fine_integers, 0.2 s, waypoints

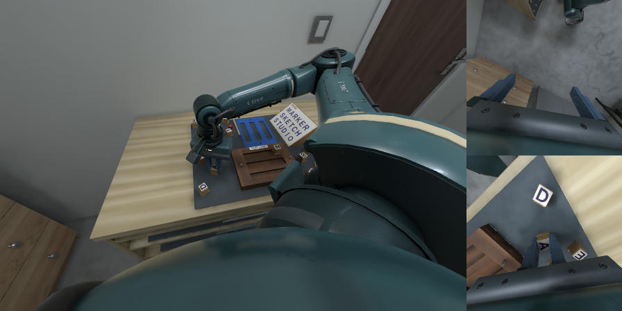R 357 -253 38, 1 0 -100, 83 55 1, 21. L 349 431 147, 1 -1 -100, -95 30 -1, 110. Base. Head -46 46. Camera 85 -58 435, 48 -50 -72, -72 -69 0
35674,-25274,3808,14778,27624,102,2067,34867,43050,14714,-18550,25265,-203,11000,0,0,0,-8059,7982

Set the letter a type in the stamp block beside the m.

33143,-30945,8238,19519,24764,-315,0,34875,43086,14720,-18471,25314,-230,11000,6,-6,-3,-8038,7980
